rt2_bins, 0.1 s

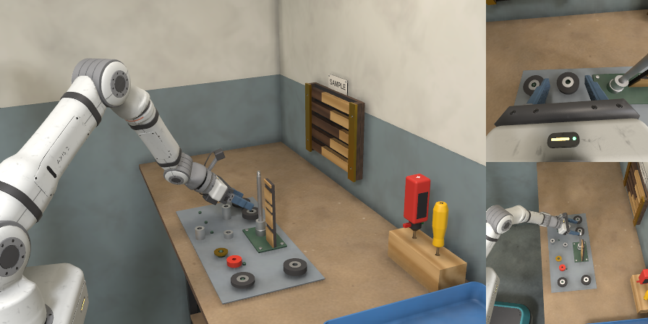R 554 532 887, 78 21 -60, 26 -97 0, 70. Base. Camera 424 -828 1520, 9 93 -35, 99 -12 -5

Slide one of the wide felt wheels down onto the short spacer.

0 133 129 123 128 128 128 94 128 128 128
